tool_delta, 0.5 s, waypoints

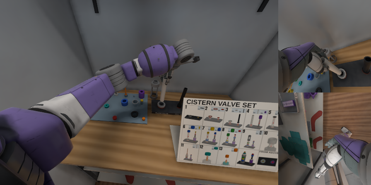R 121 662 -101, -75 12 65, 22 97 6, 96, tips 15 -12 123, 21 106 124, 4 106 125, -13 107 122. L 159 289 491, 0 100 0, 23 0 -97, 20, tips 15 -31 124, 24 -65 125, 6 -65 126, -10 -43 56. Base. Head 35 37. Camera 1339, 0 61 79, 100 0 0

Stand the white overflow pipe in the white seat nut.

R500500500t500500500i500500500m500500500r500500500 L505503518500501501485t502480493i499509498m500510496r500500500 B500500500
